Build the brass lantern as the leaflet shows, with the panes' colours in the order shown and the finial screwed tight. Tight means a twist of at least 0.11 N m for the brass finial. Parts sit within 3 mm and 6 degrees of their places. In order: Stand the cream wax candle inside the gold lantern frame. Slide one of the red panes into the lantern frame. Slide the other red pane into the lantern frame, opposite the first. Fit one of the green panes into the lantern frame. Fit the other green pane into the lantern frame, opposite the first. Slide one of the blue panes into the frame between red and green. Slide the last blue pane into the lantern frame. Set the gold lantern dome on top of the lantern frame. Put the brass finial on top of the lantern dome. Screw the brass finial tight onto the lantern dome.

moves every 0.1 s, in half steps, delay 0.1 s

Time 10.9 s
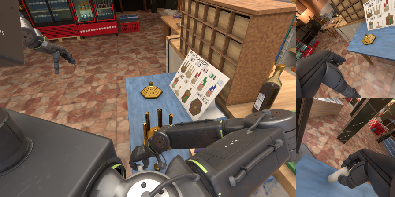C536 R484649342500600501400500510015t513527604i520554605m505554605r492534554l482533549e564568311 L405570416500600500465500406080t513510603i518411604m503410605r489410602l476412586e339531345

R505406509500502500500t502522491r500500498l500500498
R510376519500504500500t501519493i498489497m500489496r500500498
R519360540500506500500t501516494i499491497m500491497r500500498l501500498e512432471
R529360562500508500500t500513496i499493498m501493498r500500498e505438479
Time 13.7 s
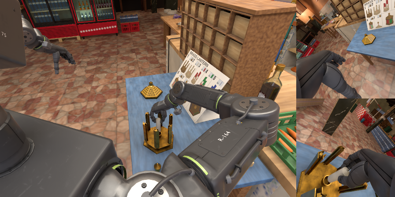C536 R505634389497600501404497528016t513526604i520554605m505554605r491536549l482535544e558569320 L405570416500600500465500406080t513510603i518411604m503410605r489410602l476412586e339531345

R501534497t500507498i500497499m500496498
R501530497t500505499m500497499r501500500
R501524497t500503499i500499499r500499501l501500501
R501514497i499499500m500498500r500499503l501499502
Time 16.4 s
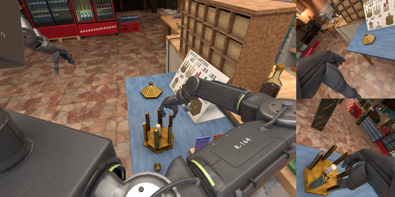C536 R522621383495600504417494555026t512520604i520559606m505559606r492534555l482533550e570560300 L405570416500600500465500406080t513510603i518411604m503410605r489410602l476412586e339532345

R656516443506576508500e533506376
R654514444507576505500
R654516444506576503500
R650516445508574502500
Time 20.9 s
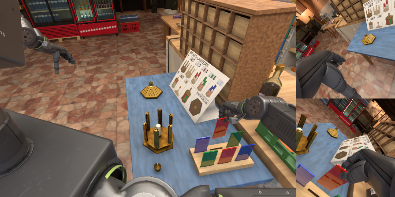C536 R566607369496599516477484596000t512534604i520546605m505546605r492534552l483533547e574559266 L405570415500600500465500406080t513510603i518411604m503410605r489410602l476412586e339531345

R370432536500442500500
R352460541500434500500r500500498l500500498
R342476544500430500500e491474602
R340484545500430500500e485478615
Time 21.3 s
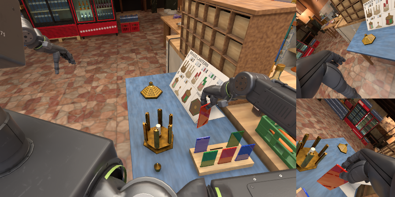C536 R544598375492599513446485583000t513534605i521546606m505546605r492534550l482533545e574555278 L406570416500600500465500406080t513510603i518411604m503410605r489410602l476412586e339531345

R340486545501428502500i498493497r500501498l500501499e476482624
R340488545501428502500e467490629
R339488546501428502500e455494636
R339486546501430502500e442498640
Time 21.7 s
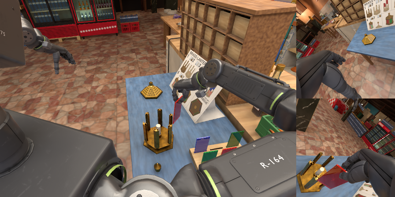C536 R519596383488599509418485555000t513534605i520545605m505546605r492535548l482534544e569552298 L405570416500600500465500406080t513510603i518411604m503410605r489410602l476412586e339531345

R342486544501430502500e430506640
R352490541501434502500e420510634
R383504531501448502500e431516603
R420518520501466502500e448518571
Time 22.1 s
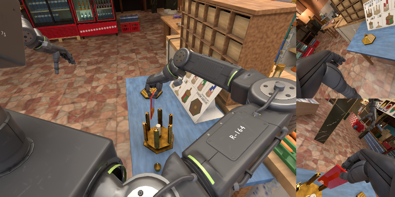C536 R494595390485599503404485522000t513534605i520545605m505546605r492535548l482534544e557553320 L405570416500600500465500406080t513510603i518411604m503410605r489410602l476412586e339531345

R459518508501482502500
R484510500
hold
hold
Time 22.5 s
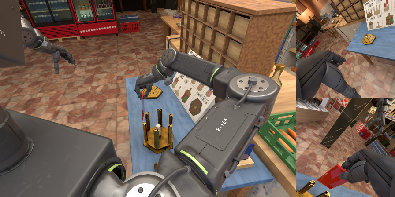C536 R489597391484599502402484514000t513534605i520545605m505546605r492535548l482534544e554554324 L405570416500600500465500406080t513510603i518411604m503410605r489410602l476412586e339531345

hold
hold
hold
hold
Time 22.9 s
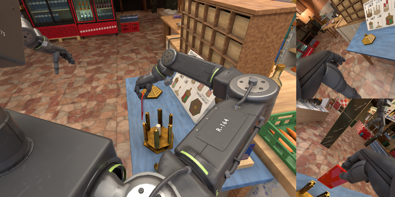C536 R489597391484599502402484514000t513534605i520545605m505546605r492535548l482534544e554554324 L405570416500600500465500406080t513510603i518411604m503410605r489410602l476412586e339531345

hold
R503498496
R504498495
Ri499495498r499501499l500501499
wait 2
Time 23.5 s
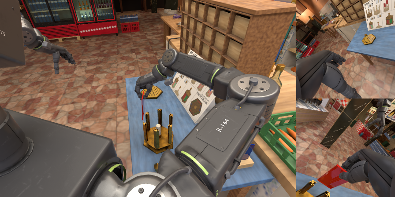C536 R489597391484599502402484514000t513534605i520546605m505546605r491535547l482534543e554555324 L405570416500600500465500406080t513510603i518411604m503410605r489410602l476412586e339531345

hold
R501500497500504496500
R499500498500506491500
R499500498499508489500
R499502498499508489500
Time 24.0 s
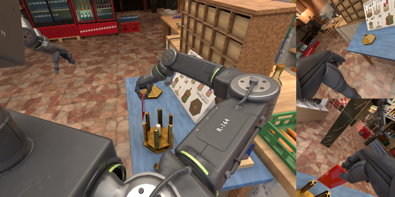C536 R489598391487599502402487516000t513534605i520546605m505546605r491535547l482535543e554553324 L405570416500600500465500406080t513510603i518411604m503410605r489410602l476412586e339531345

R502504499498506492500
R502506499499504494500
R501508497
R501510497501502497500
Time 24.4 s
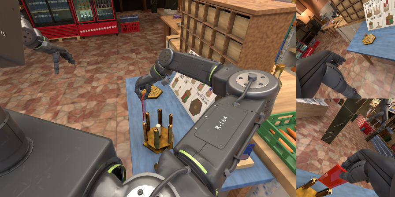C536 R490598391492600502402492519000t513534605i520546605m505546605r491535547l482535543e553552324 L405570416500600500465500406080t513510603i518411604m503410605r489410602l476412586e339531345

R500512496
R503512496
R503512496
R501512497
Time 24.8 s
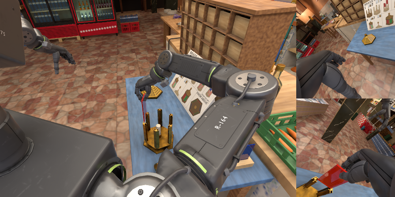C536 R490601391493600502402493520000t513534605i520546605m505546605r491535547l482535543e553553324 L405570416500600500465500406080t513510603i518411604m503410605r489410602l476412586e339531345

R501512497
R501512497
hold
hold
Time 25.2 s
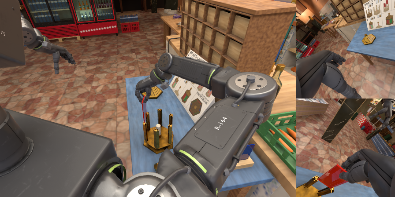C536 R490603391493600502402492520000t513534605i520546605m505546605r491535547l482535543e553554324 L405570416500600500465500406080t513510603i518411604m503410605r489410602l476412586e339531345

hold
hold
R500512496
R500528496498498501500
R502552495e498526505
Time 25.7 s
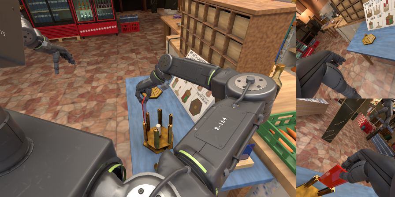C536 R490604391493600502402492520000t513534605i520546605m505546605r491535547l482535543e554555325 L405570416500600500465500406080t513510603i518411604m503410605r489410602l476412586e339531345

R503570496e496534509
R503586496e496542509
R501594497e492544511
R501590497
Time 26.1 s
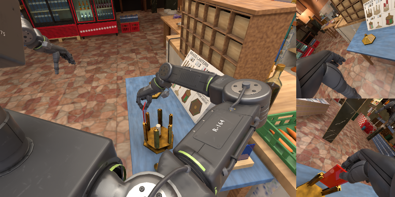C536 R490616391492600501402492519000t513534605i520546605m505546605r491535547l482535543e553561326 L405570416500600500465500406080t513510603i518411604m503410605r489410602l476412586e339531345

R501580497
R501560497
R501544497
R501524497
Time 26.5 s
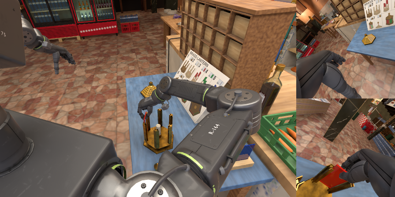C536 R490629391492600501402492519000t513534605i520546605m505546605r491535547l482535543e552567327 L405570416500600500465500406080t513510603i518411604m503410605r489410602l476412586e339531345

hold
hold
hold
Rt502509497i499495499m500495498r500501500
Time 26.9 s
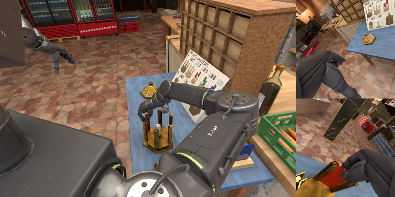C536 R490631391492600501402492519000t513534605i520546605m505546605r491535547l482535543e552568327 L405570416500600500465500406080t513510603i518411604m503410605r489410602l476412586e339531345

R501496497t501503499i500498499m500498499r500501500
Rt500499500i500501500m500501500r500499500
Rt500499500m500502500r500499500
Rt500499500i500502500m500502500
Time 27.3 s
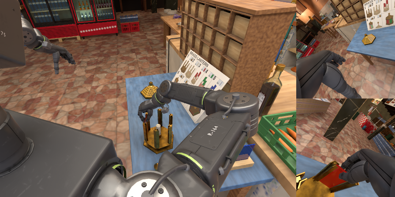C536 R490631391492600501402492519003t513532605i521547606m505548605r491535547l482535543e552568327 L405570416500600500465500406080t513510603i518411604m503410605r489410602l476412586e339531345

Rt500498500i500503500m500503500
Rt500494500i500506500m500505500r500500501l500500501
Rr500498502l501498502
Ri499503500r500499505l500499504
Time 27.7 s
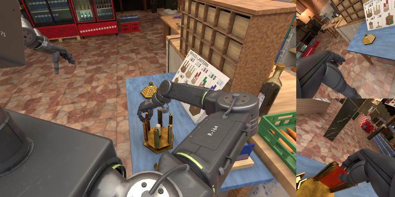C536 R490631391492600501402492519013t513527605i521552605m505552605r491534548l482534544e552568327 L405570416500600500465500406080t513510603i518411604m503410605r489410602l476412586e339531345

Rl500499503
R501496497t500498500i500501500m500501500r500500503
R500476496t500494500i500506500m500506500r500500502l500500502
R507454492500502500500r500500502l500500502
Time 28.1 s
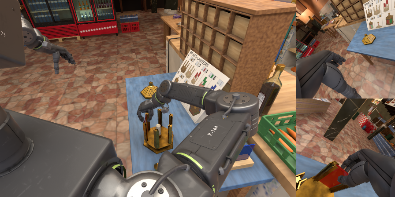C536 R490630391492600501402492519018t513524605i520555605m505555605r491534553l482533547e552568327 L405570416500600500465500406080t513510603i518411604m503410605r489410602l476412586e339531345

R538442477501516502500e535462463 Le504496503
R574446460501532502500i500501500r500500502l501500501e560456429
R612466442502546504500l501500501e580464391
R633486431502554504500e582476370
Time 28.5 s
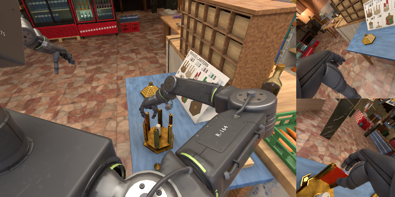C536 R499622386492600503406492533026t513520605i520559605m505559605r491534555l482533549e560561317 L405570416500600500465500406080t513510603i518411604m503410605r489410602l476412586e339531345

R644502425502558504500l500500501e573488361
R644508422502560504500e562494353
R643508423502560504500e549504351
R643508423502560504500e534506357
